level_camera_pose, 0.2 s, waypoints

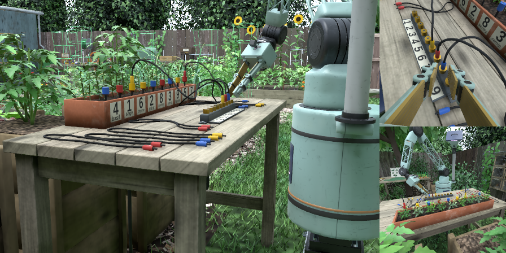R 185 145 1614, -55 71 -45, -63 0 78, 27. Camera 228, 0 18 98, 100 -1 0
R546536653445571455437500578027

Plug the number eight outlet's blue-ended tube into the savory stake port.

R551530657445571457438499578027
